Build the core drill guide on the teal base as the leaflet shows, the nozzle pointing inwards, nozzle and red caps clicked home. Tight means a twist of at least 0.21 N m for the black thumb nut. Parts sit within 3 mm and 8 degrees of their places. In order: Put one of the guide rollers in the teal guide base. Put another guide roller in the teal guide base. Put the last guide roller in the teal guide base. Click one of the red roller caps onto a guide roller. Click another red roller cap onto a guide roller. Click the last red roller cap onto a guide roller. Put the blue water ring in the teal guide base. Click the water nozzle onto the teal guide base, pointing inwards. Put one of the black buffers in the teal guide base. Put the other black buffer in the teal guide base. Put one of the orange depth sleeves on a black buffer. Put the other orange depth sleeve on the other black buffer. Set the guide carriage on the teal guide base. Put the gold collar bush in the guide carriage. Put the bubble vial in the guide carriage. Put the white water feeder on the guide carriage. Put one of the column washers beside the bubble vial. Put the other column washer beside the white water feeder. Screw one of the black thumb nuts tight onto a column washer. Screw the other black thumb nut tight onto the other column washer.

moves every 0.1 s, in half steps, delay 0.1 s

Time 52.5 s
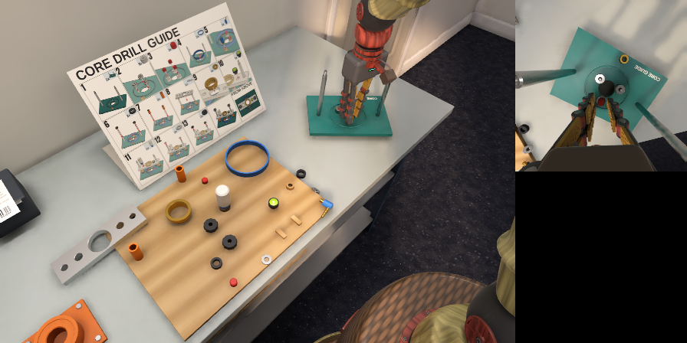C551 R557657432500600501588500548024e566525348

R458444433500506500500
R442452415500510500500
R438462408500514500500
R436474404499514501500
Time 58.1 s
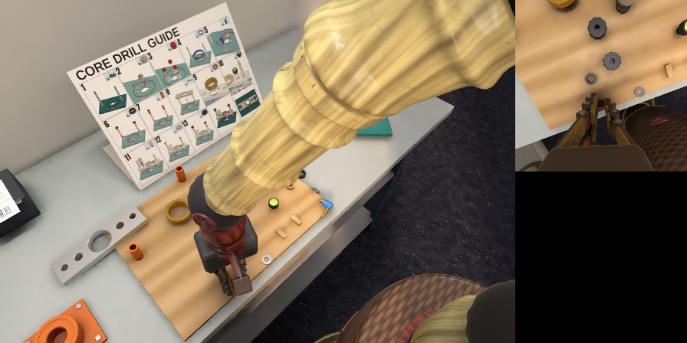C551 R481667321500600500592500539013e536511297

hold
R503474503
R507452507
R518430528500504500500
R534426549499508499500
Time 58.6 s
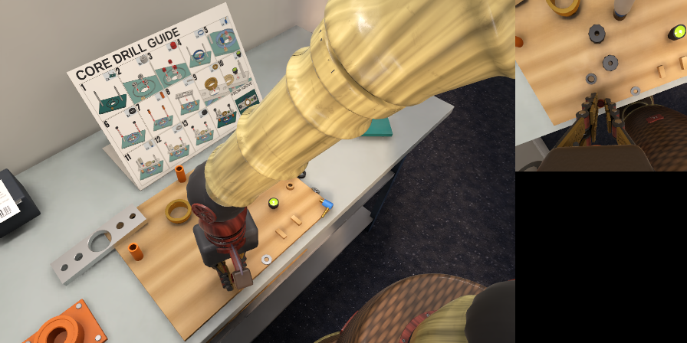C551 R483657325500600500593500537013e543508294

R542424569499508499500
R548430581501508499500
R549436585501508499500
R552440585503508497500
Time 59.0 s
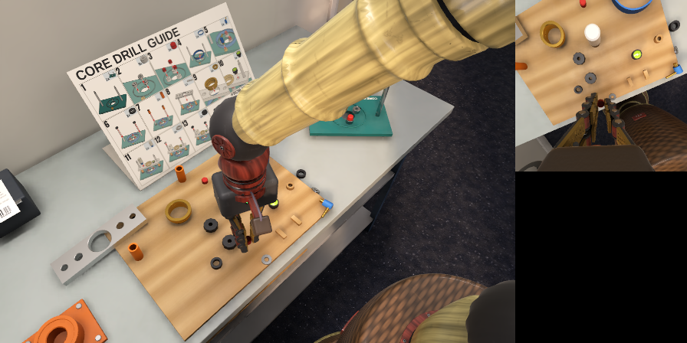C551 R493644341499600499595501532013e554504294

R554442589503508497500
R555446590503508497500
R555450590501506499500
R557452592501506499500
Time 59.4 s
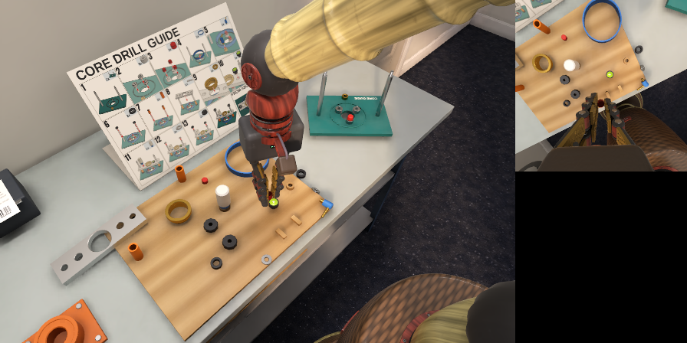C551 R503633360499600499596501527013e559502295

R557454595501506499500
R557456595503506497500
R557460595
R558462596501504499500
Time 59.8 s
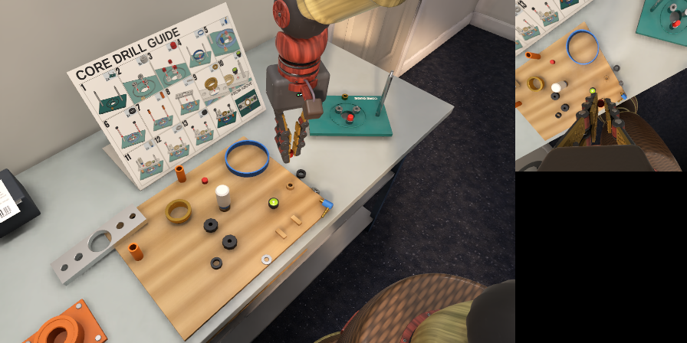C551 R514625379499600499597501524013e561502299

R558466596
R560470597
R560474597
R560476597
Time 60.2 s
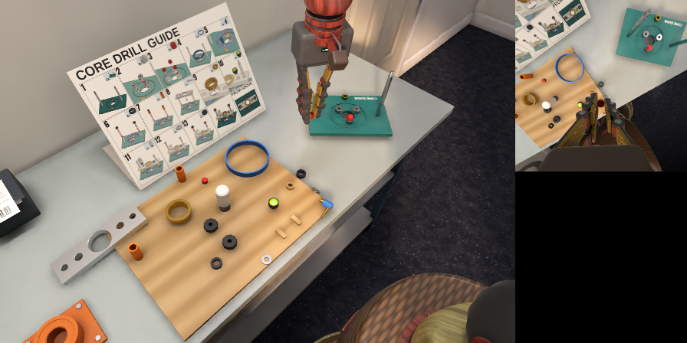C551 R526619399499600499597501522013e561504309

R558482599503498497500
R558488599
R558496599501496499500
R558506599501496499500
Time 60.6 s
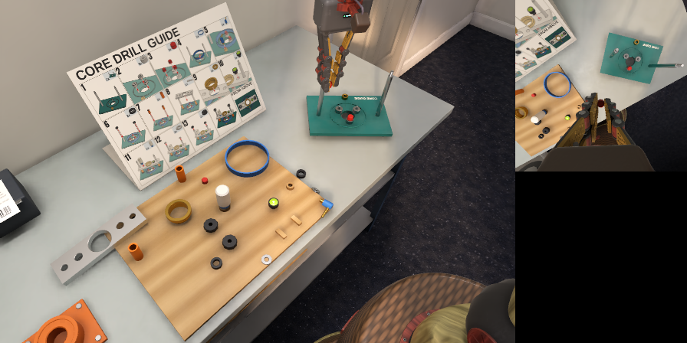C551 R538618420500600499597501525013e562508323

R558520596501494499500
R555534590503494500500
R548552581503492500500
R540570568503490500500
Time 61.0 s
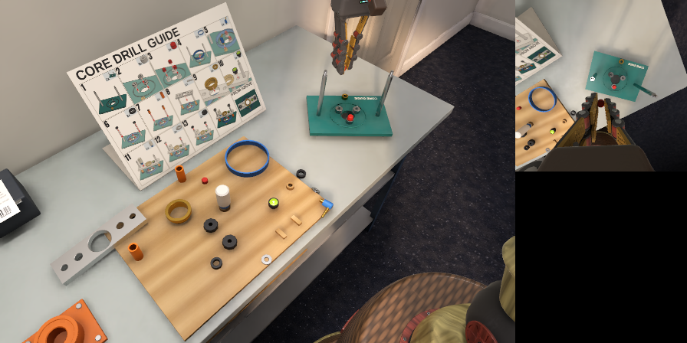C551 R547625436499600498596501528013e564517339

R530588550
R519596532
R510588515
R503572506
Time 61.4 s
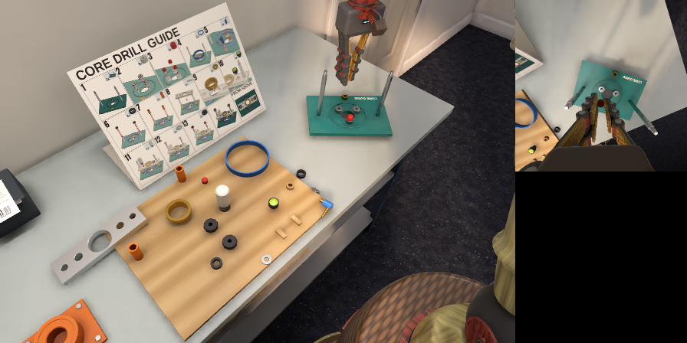C551 R552645445500600499595501531013e564526351

R499558499
R498554496
R498546496
R500538497
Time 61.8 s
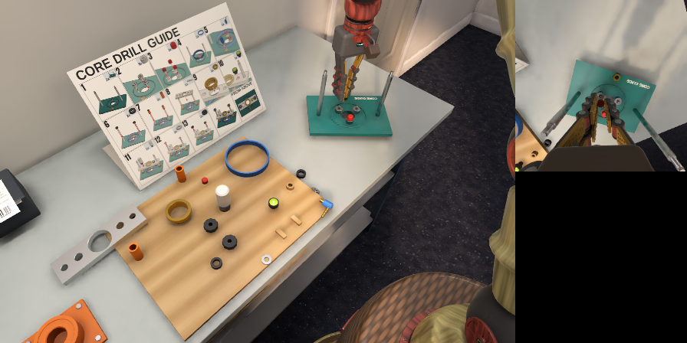C551 R552656445500600499595500531013e564530355

R500520497
hold
hold
hold
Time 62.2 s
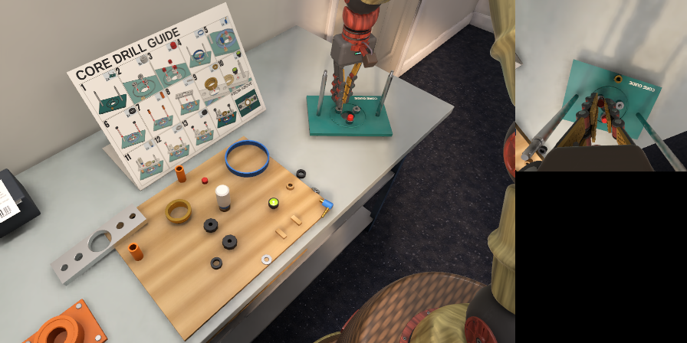C551 R552658445500600500595500531013e564531356

hold
hold
R498496496
hold
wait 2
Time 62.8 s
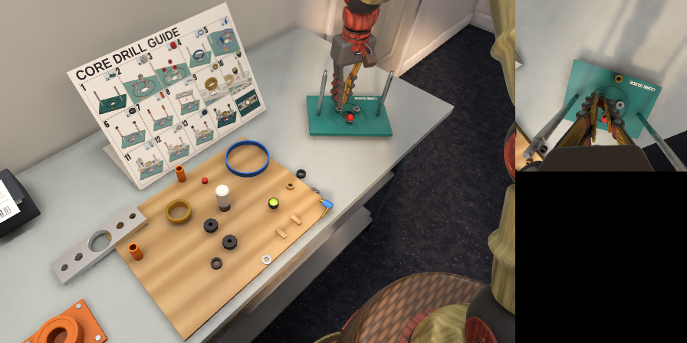C551 R552658444500600500595500531013e564531356

R500504494501500499500
R500512494503500500500
R500516494
R501514499503500500500
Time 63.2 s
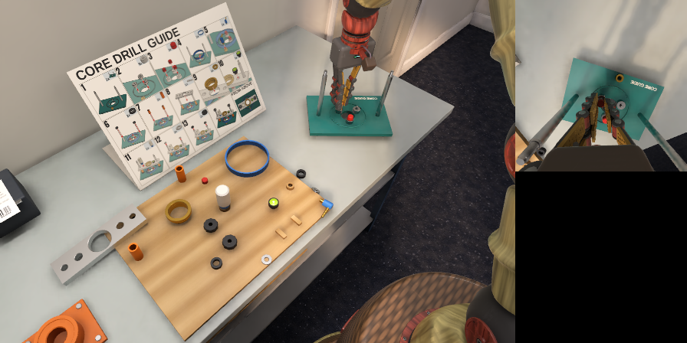C551 R552661444500600501595500531013e563532356

R501512499
R500514497
R498512496
R498512496
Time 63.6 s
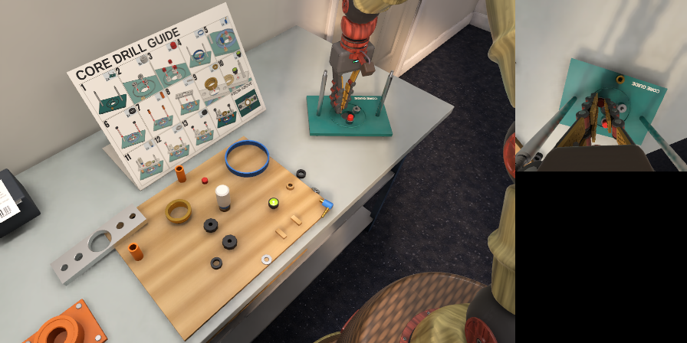C551 R552663444500600502595499531013e563533357

hold
hold
hold
R500506494
R500500494
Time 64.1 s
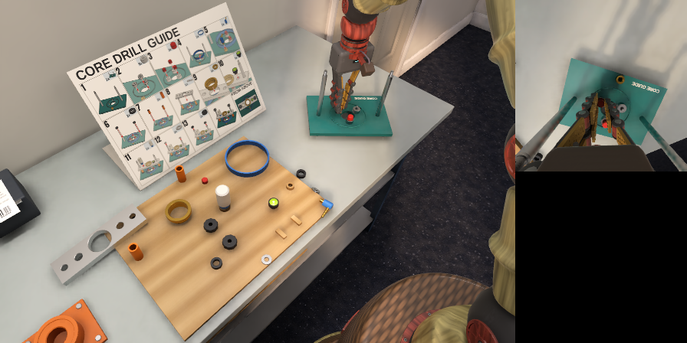C551 R552663444500600502595499531013e563533357

R500496494
R498492496
hold
hold
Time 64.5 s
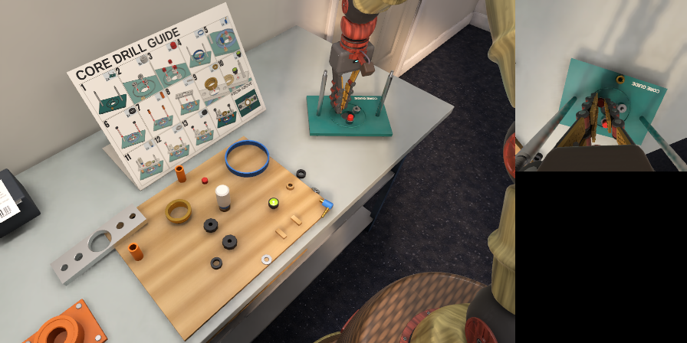C551 R552663444501600501595499531013e563532357

hold
hold
hold
hold
R500494497499500501511
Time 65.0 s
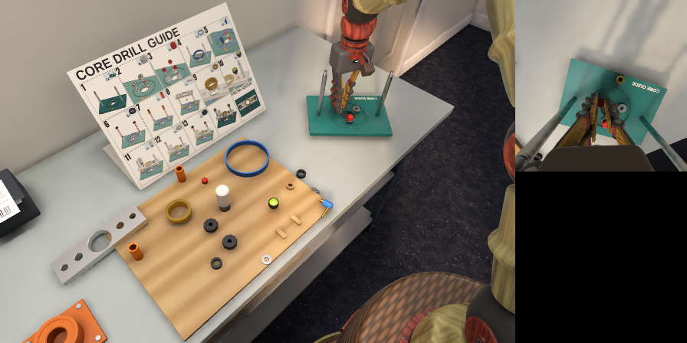C551 R552663444500600502595499531013e563532356

R500496497
hold
hold
hold
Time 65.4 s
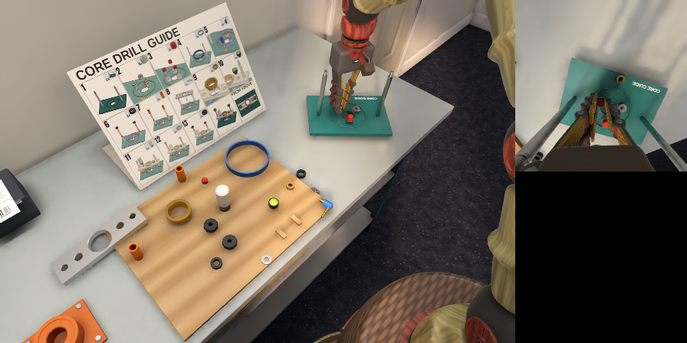C551 R552663444500600501595500531024e563533357

R500496497
hold
hold
hold
R500474497
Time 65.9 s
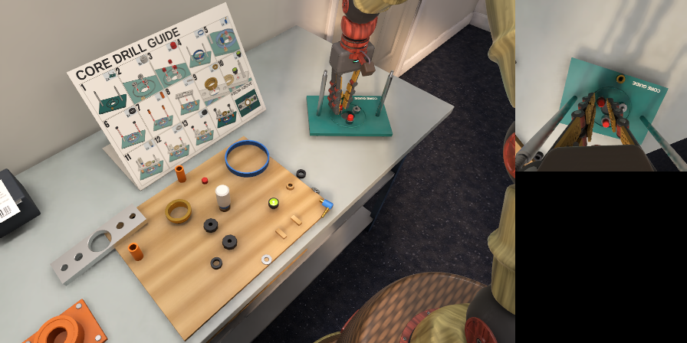C551 R552663444500600501595500531024e563533357

R500450497
R500420497
R500404494
R500388497
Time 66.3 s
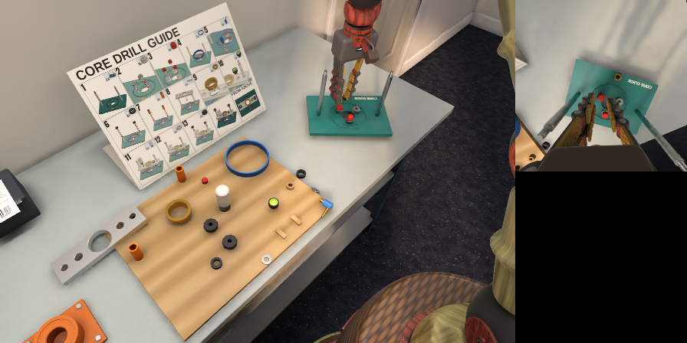C551 R552646444500600501595500531024e564527351

R498386496500500500507
R490390490500498500500
R475402480499494499500
R447432463499490499500
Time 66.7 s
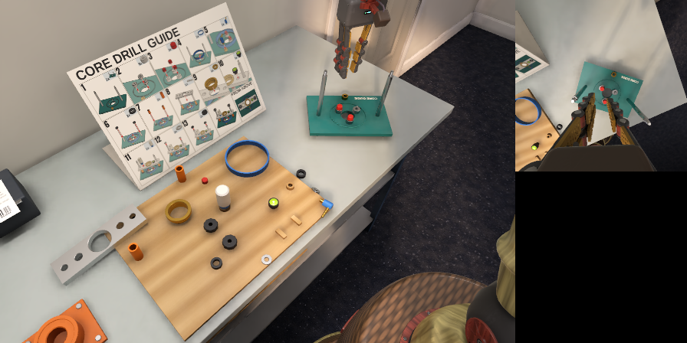C551 R549627442500600502594500533025e564519343

R422466449500488500500
R408492438500484500500
R406500436500482500500
R407506435497482500500
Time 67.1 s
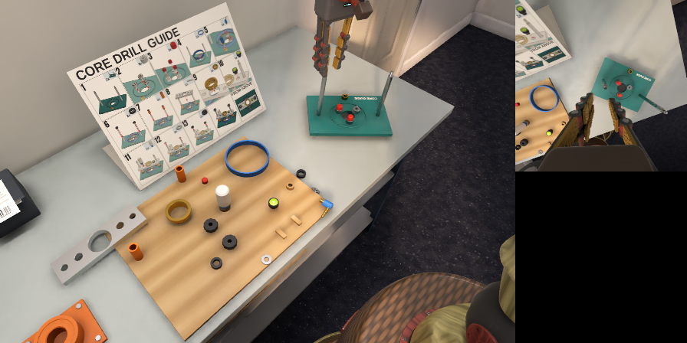C551 R532624431500600502590499543031e558515334

R409512436499484501500
R409514439499484501500
R409518439499482501500
R409520439499480501500
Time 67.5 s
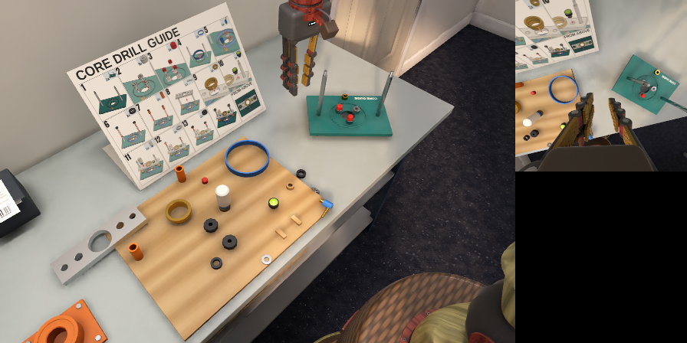C551 R511628417500600501584499555031e552513329

R409524439499482501500
R409526439499482501500
R410528440499482501500
R413532440499482501500
